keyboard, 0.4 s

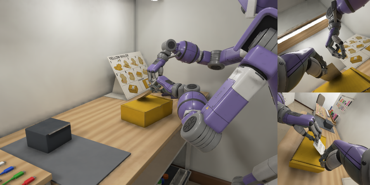R 95 290 1139, 4 100 3, -82 5 -56, 0, tips 16 43 122, 25 51 126, 6 50 125, -10 41 60. L 74 293 1040, -61 58 55, 43 81 -38, 0, tips 15 -42 123, 23 -53 125, 7 -53 124, -10 -42 56. Base. Camera 1214, 0 28 96, 100 0 0

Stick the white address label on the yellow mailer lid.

R> a4 f3 s4 L> d10 f23 s8 k4 l4
